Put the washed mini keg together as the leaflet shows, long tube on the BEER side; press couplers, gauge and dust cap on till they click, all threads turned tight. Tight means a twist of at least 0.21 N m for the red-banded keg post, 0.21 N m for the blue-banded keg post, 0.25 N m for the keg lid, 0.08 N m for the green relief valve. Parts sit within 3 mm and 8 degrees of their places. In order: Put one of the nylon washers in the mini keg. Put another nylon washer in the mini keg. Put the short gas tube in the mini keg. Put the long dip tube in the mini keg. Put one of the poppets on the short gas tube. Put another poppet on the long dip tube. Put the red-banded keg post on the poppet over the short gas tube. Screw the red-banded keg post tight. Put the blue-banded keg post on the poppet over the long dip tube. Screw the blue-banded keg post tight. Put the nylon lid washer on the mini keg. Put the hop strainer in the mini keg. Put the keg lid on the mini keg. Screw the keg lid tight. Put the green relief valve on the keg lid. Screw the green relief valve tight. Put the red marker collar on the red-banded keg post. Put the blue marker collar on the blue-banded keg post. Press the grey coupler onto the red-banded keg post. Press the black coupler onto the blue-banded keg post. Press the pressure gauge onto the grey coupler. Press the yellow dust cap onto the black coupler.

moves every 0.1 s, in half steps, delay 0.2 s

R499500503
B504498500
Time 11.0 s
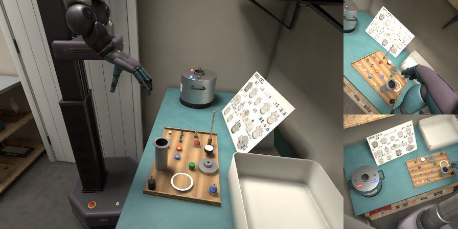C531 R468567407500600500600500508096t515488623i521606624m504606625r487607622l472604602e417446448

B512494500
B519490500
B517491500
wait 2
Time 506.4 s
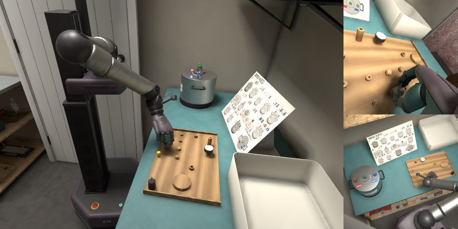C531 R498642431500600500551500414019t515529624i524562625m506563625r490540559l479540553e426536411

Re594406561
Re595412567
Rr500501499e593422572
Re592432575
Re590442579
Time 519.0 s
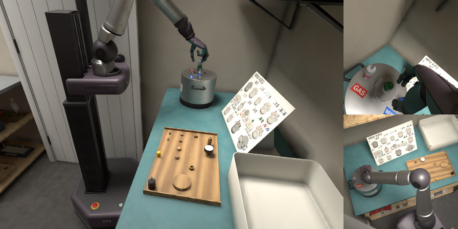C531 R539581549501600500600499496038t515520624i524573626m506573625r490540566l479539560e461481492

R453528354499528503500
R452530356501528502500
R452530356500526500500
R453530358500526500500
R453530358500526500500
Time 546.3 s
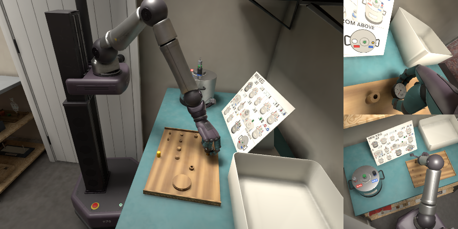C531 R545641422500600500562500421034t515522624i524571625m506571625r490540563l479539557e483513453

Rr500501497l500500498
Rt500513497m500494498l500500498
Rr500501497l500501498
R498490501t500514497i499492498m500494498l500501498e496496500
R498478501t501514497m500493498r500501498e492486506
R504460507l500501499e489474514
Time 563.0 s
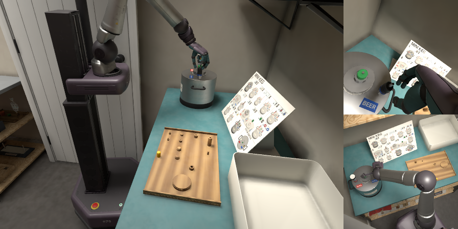C531 R539585528500600501597500477027t515526624i524568625m506568625r490540566l479539559e457479489

R452548361500530500500
R450548362500530500500
R448550363500530500500
R449550365500532500500
R447550365500532500500
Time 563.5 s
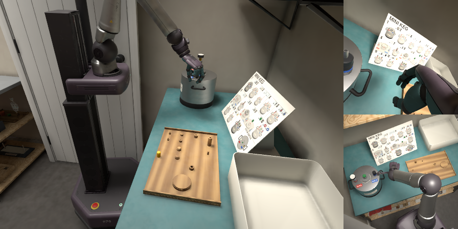C531 R531595500500600501590500457027t515526624i524568625m506568625r490540566l479539559e451477486

R447550365498532501500
R446552366498532501500
R444554367498530501500
R445554369500530500500
R443554370500530500500
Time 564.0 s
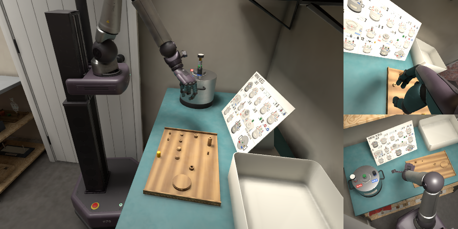C531 R521605473500600500579500439027t515526624i524568625m506568625r490540566l479539559e451478482

R443554370500532500500
R440556369500532500500
R439558372500532500500
R438558372498532501500
R437560375498532501500e503548405
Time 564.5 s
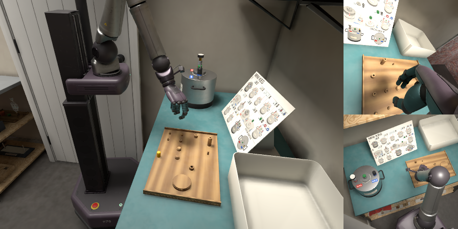C531 R510617447500600501564501423027t515526624i524568625m506568625r490540566l479539559e456483471

R434560379497532499500e496552402
R431562387499530498500
R429562401499528498500
R439558430500522500500
R454548460500516500500
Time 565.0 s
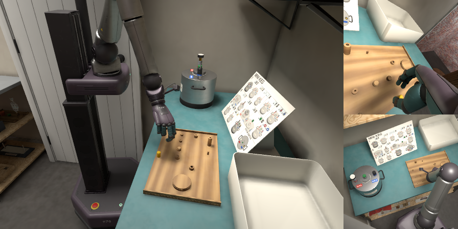C531 R497629423500600501546500411027t515526624i524568625m506568625r490540566l479539559e457492452

R473530482
R487516495
hold
hold
hold
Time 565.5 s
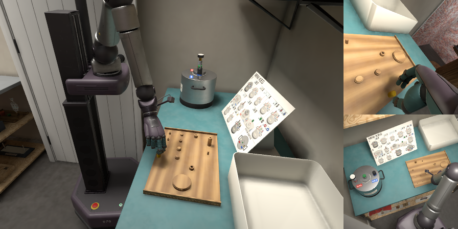C531 R490637415500600501538501408027t515526624i524568625m506568625r490540566l479539559e456499442

hold
hold
R499498503
R500498504
hold
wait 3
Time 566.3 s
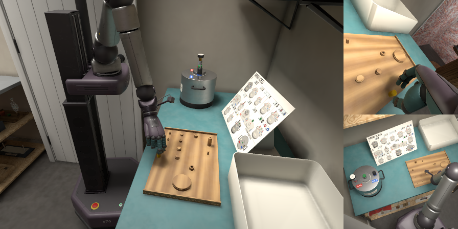C531 R490637416500600501538500408027t515526624i524568625m506568625r490540566l479539559e456499442

R498516501
R500532500
R500542500
R501540502
R499526503
hold
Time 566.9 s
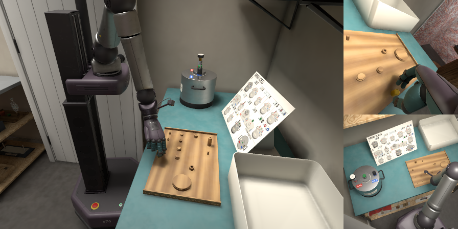C531 R490641416500600501538501408027t515526624i524568625m506568625r490540566l479539559e458503439

hold
Rt500506500i500495500m500495500
hold
Rt500506500i500495500
Rt500505500i500495500m500495500
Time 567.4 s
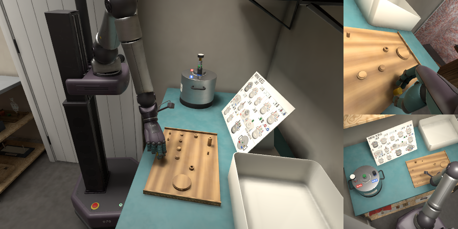C531 R491644416500600501538500408022t515529624i524565625m506566625r490540566l479539559e459506437

Rt500504500i500495500
Rt500504500i500495500m500495500
Rt500500499i500494500m500495500
Rt500504499i499498499m500499499
Rt501511497i499497498m500497498r500500498l500500499
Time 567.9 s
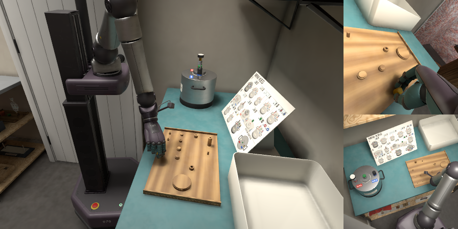C531 R491644416500600501538500408010t515534625i524559626m506559626r490540566l479539559e459506437

Rt502518494i498496497m500496497r500500497l501500497
Ri499493497m500494497
Ri498492497m499493497r500500497
Ri498491497r500500497l500500498
Rt501513496m499492497l500500498
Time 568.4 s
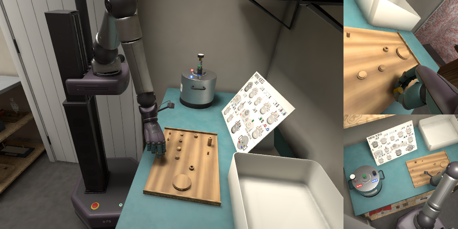C531 R491644416500600501538500408007t515537624i524559625m507560625r490540563l479540556e459506437

Rr500500497l500500498
Rt501511496i499493498m500493497r500500497l500501498
Rt501509497i499495499m501495498l500501498
Rt500505498i500497499m500498499r500500499l500500499
Rt500501500i500500499m499500500r500500502l500499501
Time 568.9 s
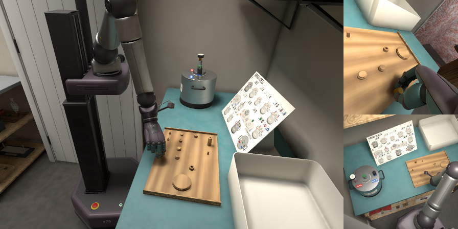C531 R491644416500600501538500408007t515536624i524558625m505559625r491540559l479540553e459506437

Rt500498500i500502500m499502500r500500502
Rt500496500i500504500m500504500
Rt500494500i500506500m501506500r500500502l500500502
Rl500500504
Rm501502500r500500502
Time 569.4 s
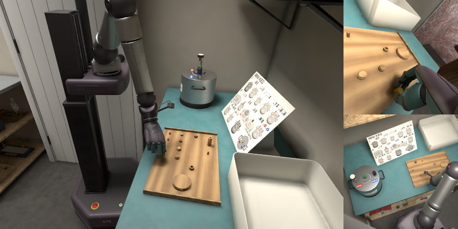C531 R491644416500600501538500408014t515533624i524561625m505562625r491540560l478539554e459506437

Rr500500502l501500503
Rl500500502
R496500500r500500502
Rt500505500i500496500m500495500r499500503l500500501
hold
Ri500496500m500495500
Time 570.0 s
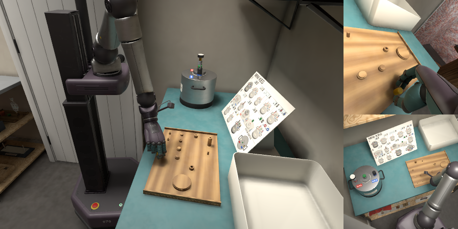C531 R490644416500600501538500408022t515529624i524565625m506565625r491540564l478539559e459506437

R498498501t500504500i500496500m500495500
Rt500504500i500496500m500495500
Rt500499500i500496500m500495500
Rt500504499i499499500m500499499
Rt501510497i499497499m500497498r500501498l500500498
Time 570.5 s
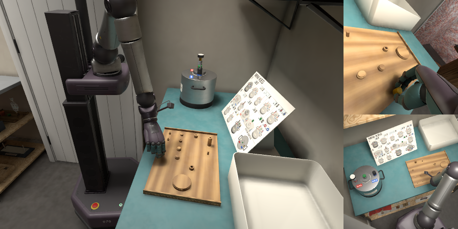C531 R490644416500600501538500408010t515534625i524560625m506558626r490540566l478539560e459506436

Rt502517494i499495498m499496497r500500497l501500497
Rt502516494i499494497m499494497
Rt501515495i498492497m499493497r500500497l501501497
Rt501513496i498490497r500500497
Rl500500498
